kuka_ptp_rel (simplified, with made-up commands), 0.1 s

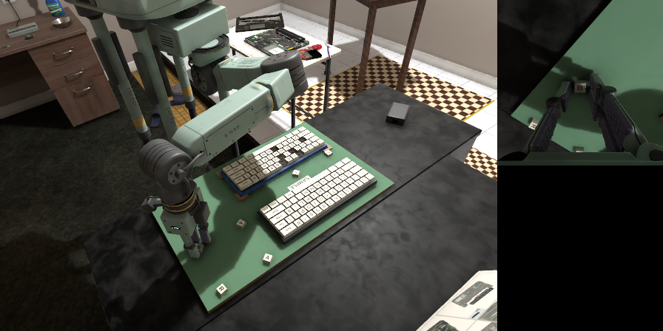R joints 7 109 91 87 71 90 59, 571 -436 36, 0 0 -100, -46 89 0, 28. Torso joints 590. Base. Camera 949 -620 635, -51 51 -69, 77 63 -10

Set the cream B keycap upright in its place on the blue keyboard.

PTP_REL {A1 -0.02, A2 0.02, A3 -0.01, A4 0.02, A5 -0.03, A6 0.01, A7 -0.06}
GRIP(12.0)
